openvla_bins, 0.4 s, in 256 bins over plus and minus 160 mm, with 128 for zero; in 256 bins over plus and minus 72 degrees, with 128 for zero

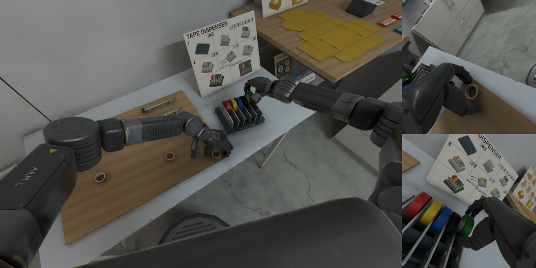R 228 -174 814, -8 33 94, -34 -90 28, 54, tips 16 12 124, 24 80 125, 7 80 125, -10 43 56, -22 42 51. L 66 81 730, 0 55 84, -100 4 -2, 58, tips 15 -9 125, 24 -81 125, 7 -82 125, -10 -40 66, -21 -39 59. Base. Head -13 56. Camera 678, 0 -55 -84

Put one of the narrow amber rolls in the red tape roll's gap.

128 134 137 128 128 128 103 128 128 128 128 128 128 128 128 128 128 128 128 128 128 128 128 128 128 128 128 128 120 128 126 128 128 131 128 128 132 128 128 128 128 128 128 128 128 128 128 128 128
